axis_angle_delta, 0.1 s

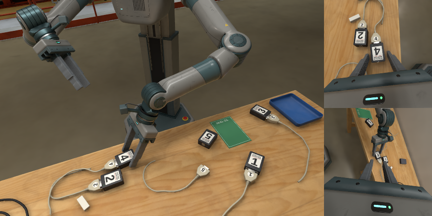R 662 110 261, 16 65 -74, 88 25 41, 36. L 716 287 21, 40 -30 -87, -60 -80 0, 68. Camera 1059 636 645, -66 -37 -65, -43 90 -7

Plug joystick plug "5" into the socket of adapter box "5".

right position: 0.0 0.0 0.0
left position: -0.1 0.1 0.3
